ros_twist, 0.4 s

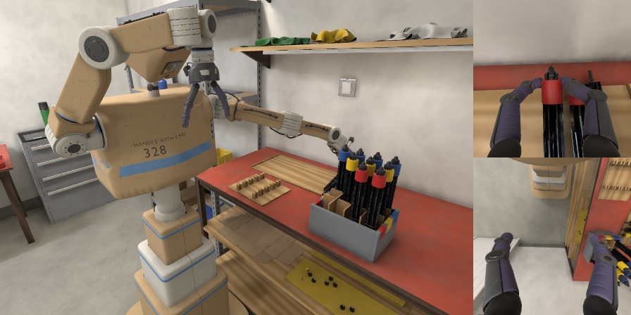R 283 33 1269, 0 0 -100, 0 100 0, 126, tips 0 -74 146, 0 74 147. L 369 831 885, 2 72 -69, 100 -1 3, 26, tips 0 21 145, 0 -22 146. Base. Camera 885 -393 1447, -69 61 -39, 67 74 -4

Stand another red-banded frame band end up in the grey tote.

right_twist: {linear: {x: 0.000, y: 0.000, z: 0.000}, angular: {x: 0.00, y: 0.00, z: 0.00}}
right_gripper: {position: 0.126}
right_thumb: {thumb_x: 0.000, thumb_y: 0.000, thumb_z: 0.000}
right_index: {index_x: 0.000, index_y: 0.000, index_z: 0.000}
left_twist: {linear: {x: 0.001, y: -0.039, z: 0.209}, angular: {x: -0.08, y: 0.04, z: 0.02}}
left_gripper: {position: 0.010}
left_thumb: {thumb_x: 0.000, thumb_y: 0.000, thumb_z: 0.000}
left_index: {index_x: 0.000, index_y: 0.000, index_z: 0.000}
cmd_vel: {linear: {x: 0.000, y: 0.000}, angular: {z: 0.000}}
